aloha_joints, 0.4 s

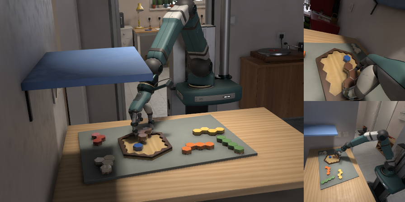R joints 40 26 103 12 20, 545 -369 49, 17 12 -98, 57 -82 0, 38, tips 15 10 124, 15 81 125, 6 45 63. Torso joints 564. Base. Camera 1664 -515 531, -94 15 -31, 17 98 -4
[0.693, 0.462, 1.792, 0.211, 0.345, 0.40, 0.015, 0.010, 0.124, 0.015, 0.081, 0.125, 0.006, 0.045, 0.063, 0.564, 0.000, 0.000, 0.000]

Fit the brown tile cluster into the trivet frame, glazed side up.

[0.692, 0.477, 1.798, 0.190, 0.345, 0.24, 0.016, 0.034, 0.121, 0.017, 0.057, 0.121, 0.006, 0.044, 0.064, 0.564, 0.000, 0.000, 0.000]
